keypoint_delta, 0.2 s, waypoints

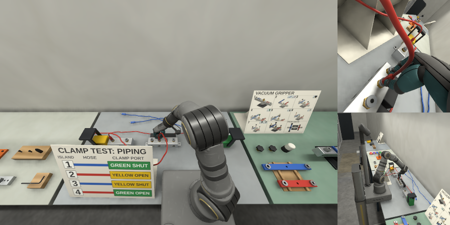R -58 610 339, -3 99 -10, -100 -4 -8, 1, tips 15 30 104, 16 50 105, 6 38 52. Base. Camera 700, 0 75 66, 100 0 0

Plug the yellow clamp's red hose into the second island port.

R499497500496501499505501500t499511497i499488496m500500501 B500500500
